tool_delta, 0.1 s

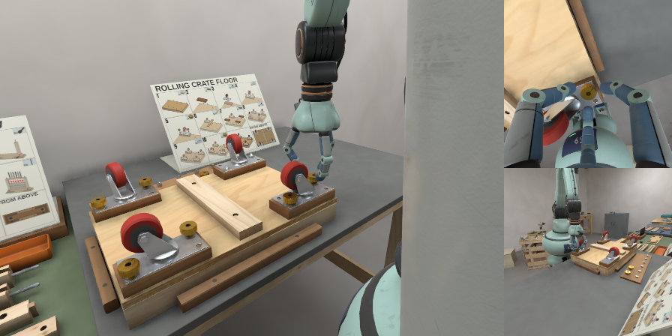R 122 243 561, 0 100 0, 96 0 -30, 43, tips 0 -29 146, 25 14 147, -25 15 146. Base. Camera 352, -2 39 92, 100 5 0

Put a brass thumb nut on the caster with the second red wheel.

R505484471500500486499t500500500i500500500m500500500 B500500500
